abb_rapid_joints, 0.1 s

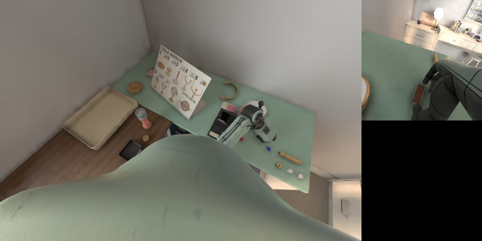R joints 37 15 106 -36 -98 78, 450 -429 21, 26 -17 -95, -54 -84 0, 36, tips 20 18 136, 21 94 137, 8 52 90, -13 48 80. Torso joints 517. Base. Camera 94 9 719, 47 7 -88, 15 -99 0
MoveAbsJ [37.5,15.2,106.0,-35.8,-97.9,78.4], vmax, fine, tool0;
g_MoveTo 36.2;
Set_thumb [20.0,17.8,136.1];
Set_index [20.5,93.9,137.3];
Set_middle [8.2,52.2,89.6];
Set_ring [-13.3,48.5,79.7];
Set_torso [517.3];
Set_base [0.0,0.0,0.0];

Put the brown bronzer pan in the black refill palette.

MoveAbsJ [38.0,15.4,103.8,-35.5,-95.9,79.4], vmax, fine, tool0;
g_MoveTo 36.3;
Set_thumb [20.0,17.4,135.9];
Set_middle [8.3,52.2,89.7];
Set_ring [-13.3,48.7,79.3];
